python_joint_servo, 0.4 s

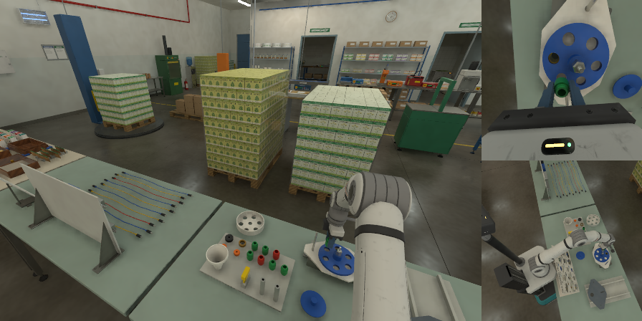R joints 11 52 83 0 45 -99, 674 -121 108, 0 0 -100, -100 4 0, 28. Torso joints 599. Base. Camera 14 164 838, 87 14 -48, 15 -99 0
arm.servo_j([0.195, 0.904, 1.455, -0.003, 0.783, -1.728])
arm.gripper.move(0.028)
torso.move(0.599)
base.move(0.000, 0.000, 0.000)

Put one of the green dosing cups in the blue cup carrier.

arm.servo_j([0.193, 0.941, 1.449, -0.003, 0.752, -1.726])
arm.gripper.move(0.000)
base.move(0.000, 0.000, -0.001)
